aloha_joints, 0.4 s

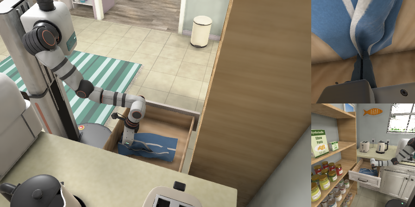R joints 26 3 58 -4 -105 -6, 389 -271 761, -37 -10 -92, 8 -99 8, 2. Torso joints 808. Camera 581 -949 1699, -4 71 -70, 100 8 3
[0.454, 0.058, 1.007, -0.069, -1.837, -0.100, 0.02, 0.808]

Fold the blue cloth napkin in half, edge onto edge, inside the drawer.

[0.477, -0.009, 0.919, -0.248, -1.812, -0.152, 0.00, 0.808]
